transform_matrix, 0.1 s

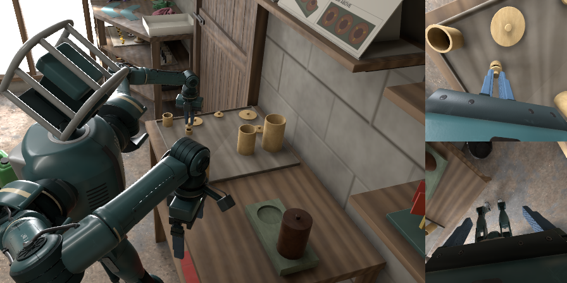R 397 -126 357, 0 0 -100, 0 -100 0, 110. L 89 707 70, -1 1 -100, 99 11 -1, 12. Base. Camera 598 -679 1024, -22 78 -58, 95 30 4
right matrix: 1.000 0.000 0.000 0.397 0.000 -1.000 0.000 -0.126 0.000 0.000 -1.000 0.357; gripper: 0.110
left matrix: -0.111 0.994 -0.011 0.089 0.994 0.111 0.007 0.707 0.008 -0.010 -1.000 0.070; gripper: 0.012
base: 0.000 0.000 0.000

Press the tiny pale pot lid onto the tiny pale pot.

left matrix: -0.103 0.995 -0.011 0.089 0.995 0.103 0.007 0.707 0.008 -0.010 -1.000 0.057; gripper: 0.000
